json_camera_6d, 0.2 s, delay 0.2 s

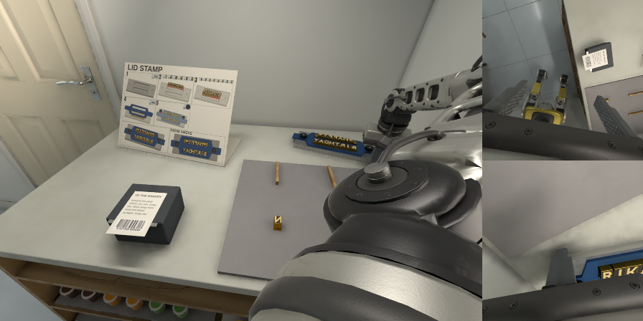R 424 1 688, 5 73 68, -92 -22 31, 0. L -271 -87 129, 0 82 58, 58 -47 67, 110. Base. Head -55 35. Camera 1279, 0 -82 -58
{"right": {"position": [0.424, 0.001, 0.688], "rotation": [-0.382, 0.645, -0.661, -0.922, -0.224, 0.314], "gripper": 0.000}, "left": {"position": [-0.271, -0.087, 0.129], "rotation": [-0.815, -0.334, 0.473, 0.579, -0.471, 0.665], "gripper": 0.110}, "base": [0.000, 0.000, 0.000], "head": [-0.953, 0.615]}

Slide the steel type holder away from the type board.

{"right": {"position": [0.441, -0.011, 0.710], "rotation": [-0.287, 0.728, -0.623, -0.955, -0.171, 0.242], "gripper": 0.000}, "left": {"position": [-0.270, -0.088, 0.130], "rotation": [-0.815, -0.334, 0.473, 0.579, -0.470, 0.667], "gripper": 0.110}, "base": [0.000, 0.000, 0.000], "head": [-0.953, 0.615]}
